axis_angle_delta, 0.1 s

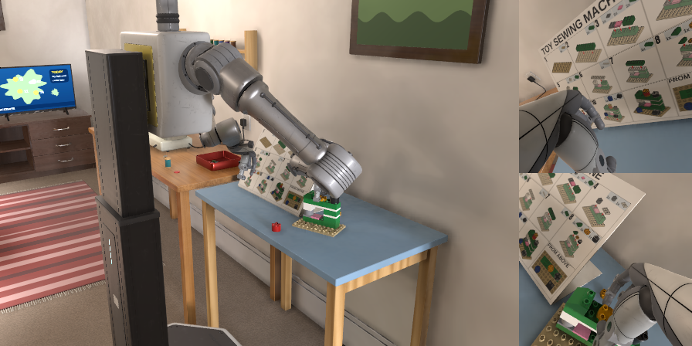R 513 -152 98, -4 12 -99, 93 37 1, 13, tips 16 30 121, 22 69 123, 7 49 67, -11 47 60. L 411 159 113, 0 0 -100, -87 -50 0, 29, tips 15 -19 122, 17 -81 123, 7 -47 80, -11 -44 71. Base. Camera -512 -1299 687, 53 79 -31, 83 -56 -1

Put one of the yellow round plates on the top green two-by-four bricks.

right position: 0.0 -0.1 -0.2; rotation: 0.07 0.98 -0.16 0.4; gripper: 0.0; thumb: 0.0 0.2 0.0; index: -0.2 -0.3 -0.1; middle: 0.0 0.0 0.0; ring: 0.0 0.0 0.0
left position: 0.0 0.0 0.0; rotation: 0.94 0.35 0.02 0.1; gripper: 2.8; thumb: 0.0 0.0 0.0; index: 0.0 -0.1 0.0; middle: 0.0 0.0 0.0; ring: 0.0 0.0 0.0
base: 0.0 0.0 0.0
